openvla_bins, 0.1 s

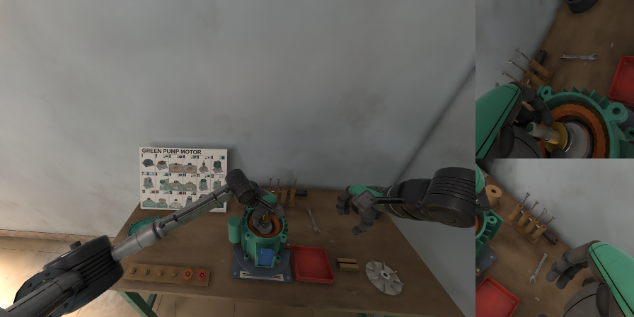R 280 152 436, 1 82 57, -2 -57 82, 39, tips 15 20 124, 24 74 126, 6 73 125, -10 40 66, -21 39 59. L 86 199 565, -1 86 51, -70 36 -62, 16, tips 16 -25 106, 17 -68 108, 6 -45 64, -10 -42 58, -22 -41 52. Base. Camera 692, 0 -82 -57

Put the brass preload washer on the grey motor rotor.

128 128 128 128 128 128 103 128 128 128 128 128 128 128 128 128 128 128 128 128 128 128 128 129 129 128 128 128 3 128 128 128 128 128 128 128 128 128 128 128 128 128 128 128 128 128 128
